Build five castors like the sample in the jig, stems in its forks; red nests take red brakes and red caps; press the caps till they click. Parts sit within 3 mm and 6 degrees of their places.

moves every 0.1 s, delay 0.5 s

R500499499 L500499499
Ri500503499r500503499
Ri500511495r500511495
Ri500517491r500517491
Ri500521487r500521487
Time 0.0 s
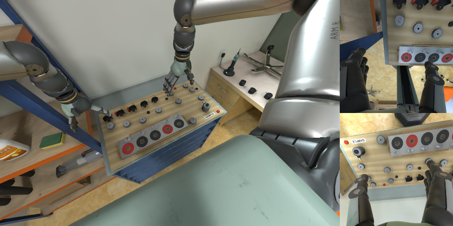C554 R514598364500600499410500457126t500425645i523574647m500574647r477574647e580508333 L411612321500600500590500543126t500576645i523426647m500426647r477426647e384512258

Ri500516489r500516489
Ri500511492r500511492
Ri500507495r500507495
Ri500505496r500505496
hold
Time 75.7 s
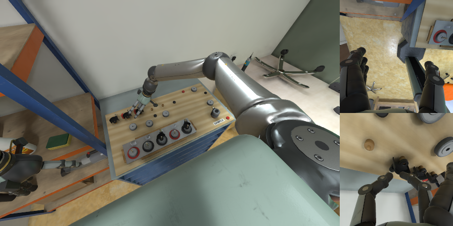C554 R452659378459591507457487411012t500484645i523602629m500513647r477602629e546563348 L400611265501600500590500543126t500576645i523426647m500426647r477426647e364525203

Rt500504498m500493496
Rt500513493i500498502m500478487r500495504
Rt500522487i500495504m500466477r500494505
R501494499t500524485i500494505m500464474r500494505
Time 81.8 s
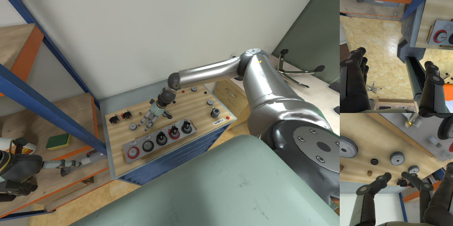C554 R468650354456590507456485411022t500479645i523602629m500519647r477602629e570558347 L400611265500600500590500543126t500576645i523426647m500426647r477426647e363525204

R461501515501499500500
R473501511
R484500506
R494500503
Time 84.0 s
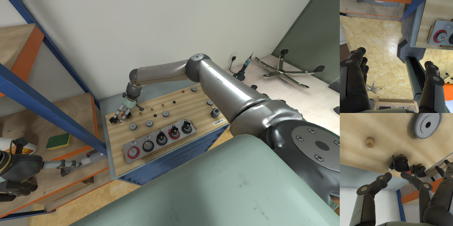C554 R432657369459591507456487411016t500482645i523602629m500516647r477602629e529563345 L400611265501600500590500543126t500576645i523426647m500426647r477426647e364525204

Rt500505500m500495500
Rt500501500m500498499
R501499499t500509495i500497502m500484491r500499501
Rt500518489i500494505m500471481r500496504
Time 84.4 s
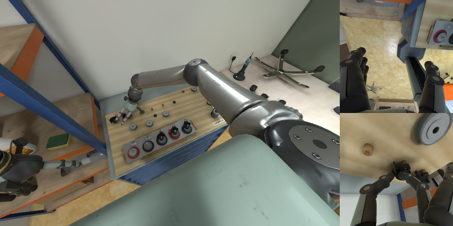C554 R432662368459591507456487411005t500488645i523602629m500510647r477602629e528565344 L400611265501600500590500543126t500576645i523426647m500426647r477426647e364525203

R501495499t500525484i500494505m500463473r500493506
R502488498t500524486i500494505r500493506
R504480492t500523487i500494505r500493505
R508474483t500522487i500493505r500493505
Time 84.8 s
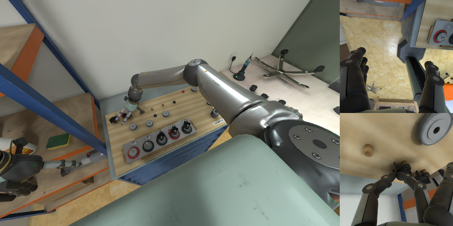C554 R432662368459591507456487411000t500491645i523601631m500506646r477602630e528565344 L400611265501600500590500543126t500576645i523426647m500426647r477426647e364525203

R512474468i500493504
R516478457i500493504r500494504e520486506
R518483450i500493504r500495503
R519487448501500500500i500493504
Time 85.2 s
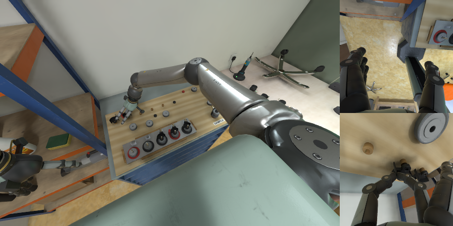C554 R433658367459591507456487411000t500492643i523594636m500505646r477595636e530563345 L400611265501600500590500543126t500576645i523426647m500426647r477426647e364525203

R519490448i500493504r500497502
R520492447r500497502
R520494447e501500500
R519495447r500499500e496499500
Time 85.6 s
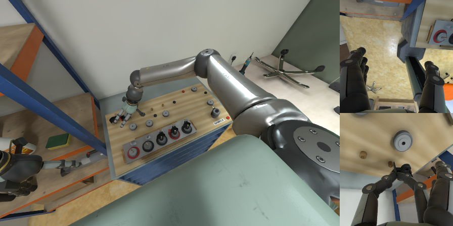C554 R438647350459591507455487411000t500492643i523586641m500505646r477588641e539557348 L400611265501600500590499543126t500576645i523426647m500426647r477426647e364525203

R517498451e492501500
R516500456e490503499
R512500470500500501500i500499500r500498501e492501498
R508500481r500496502e495502499
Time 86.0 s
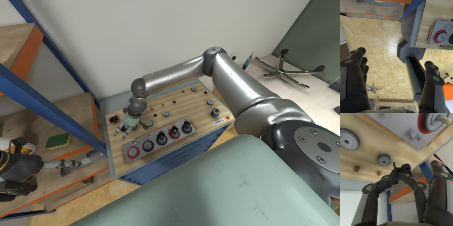C554 R446644327459591508455488411000t500492643i523579645m500505646r477584643e542557348 L400611265501600500590500543126t500576645i523426647m500426647r477426647e364525203

R505500491
hold
hold
R501504499498499502500
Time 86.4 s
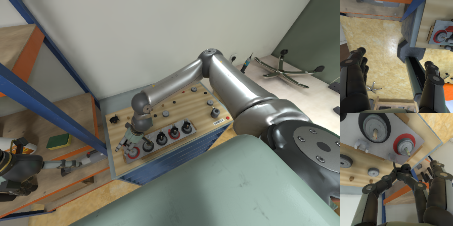C554 R452645309458590508455488411000t500492643i523579645m500505646r477584643e538558348 L400612265501600500590500543126t500576645i523426647m500426647r477426647e364526204

R501509500497499503500
R502510501498499503500
R502509500499499503500
R501508500499500502500
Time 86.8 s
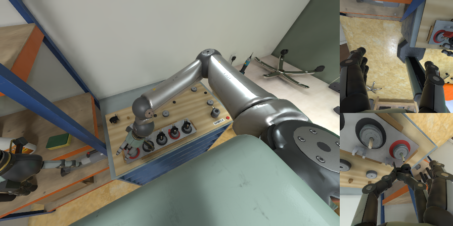C554 R453644306458590508455487411000t500492643i523578645m500505646r477580644e538558347 L400611265501600500590500543126t500576645i523426647m500426647r477426647e364525204

R501506499
R501505499
R501505499
hold
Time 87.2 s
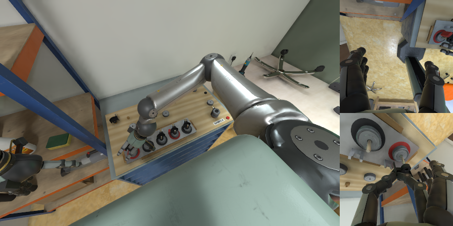C554 R453649307454589505457483411000t500492643i523578645m500505646r477580644e543563348 L400611265501600500590500543126t500576645i523426647m500426647r477426647e364525204

hold
hold
R501505500t500512494m500480489r500499500
R501510500t500499500m500499500r500499500
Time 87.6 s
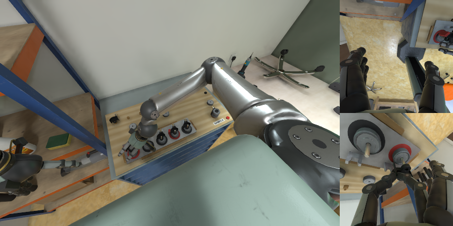C554 R453652306454589504457482411000t500492643i523578645m500505646r477580644e544566347 L400611265501600500590500543126t500576645i523426647m500426647r477426647e364525204

R502510499m500501500r500501500
R502508499r500501500
R502504500t500500499m500500499
Rt500499500m500500499
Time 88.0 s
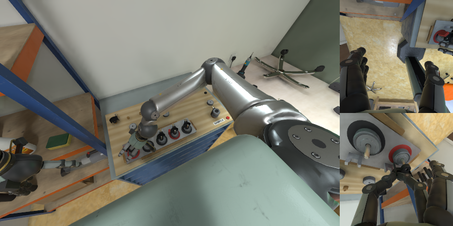C554 R453653307454588504457482411000t500492644i523578645m500506646r477579645e544567347 L400611265501600500590500543126t500576645i523426647m500426647r477426647e364525204

R501495500t500495500i500502499m500504499r500501499
R501491501t500490501i500512493m500510500r500511493
R498488505t500490501i500514492m500511500r500517490
R493488510i500514492m500507501r500515490e495486502
